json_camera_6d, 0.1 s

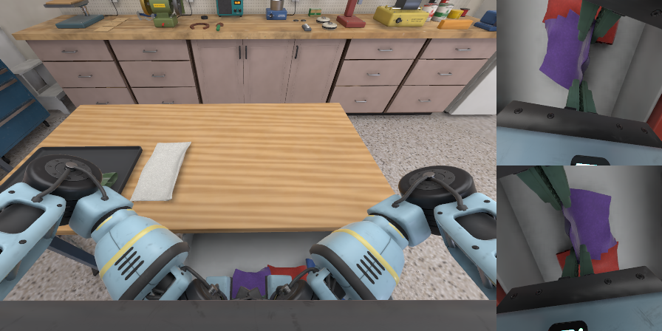R 45 342 476, -21 52 83, 2 -85 53, 5. L -42 344 469, 21 54 81, 1 83 -56, 3. Base. Head 0 49. Camera 1360, 0 -66 -75
{"right": {"position": [0.045, 0.342, 0.476], "rotation": [-0.978, -0.126, -0.166, 0.018, -0.847, 0.532], "gripper": 0.005}, "left": {"position": [-0.042, 0.344, 0.469], "rotation": [0.978, -0.124, -0.168, 0.009, 0.830, -0.557], "gripper": 0.003}, "base": [0.000, 0.000, 0.000], "head": [-0.001, 0.849]}

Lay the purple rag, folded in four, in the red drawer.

{"right": {"position": [0.045, 0.349, 0.477], "rotation": [-0.978, -0.132, -0.161, 0.018, -0.825, 0.564], "gripper": 0.007}, "left": {"position": [-0.042, 0.352, 0.471], "rotation": [0.978, -0.126, -0.167, 0.004, 0.810, -0.586], "gripper": 0.000}, "base": [0.000, 0.000, 0.000], "head": [-0.001, 0.849]}
